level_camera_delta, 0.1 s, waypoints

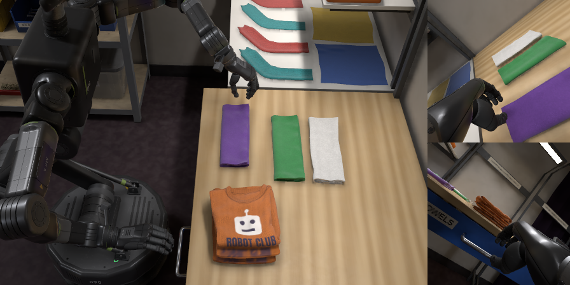R -147 1244 746, 72 69 -4, 69 -72 -3, 28, tips 15 27 124, 21 70 125, 4 70 125, -13 71 122, -28 73 109. L 95 1115 1251, -3 100 -5, -100 -3 5, 25, tips 15 -27 124, 21 -67 125, 4 -67 125, -13 -67 122, -28 -69 109. Base. Camera 2009, 0 74 68, 100 0 0

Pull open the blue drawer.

R508511501500500500503t500497501i500500500m500500499r500500500l500500500 L500500500t500500500i500500500m500500500r500501500l500500500 B499501500
